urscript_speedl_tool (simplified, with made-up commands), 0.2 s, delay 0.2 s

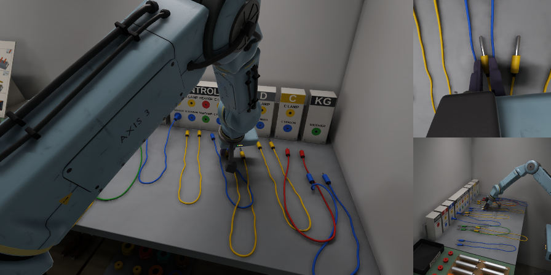R 59 394 655, -11 86 49, 98 0 22, 11. Base. Camera 1238, 1 47 88, 100 -1 0

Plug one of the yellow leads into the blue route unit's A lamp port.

speedl(in_tool([0.128, -0.106, -0.030, -0.11, 0.01, 0.19]), a=5)
rq_move(254)
set_base([0.000, 0.000, 0.00])
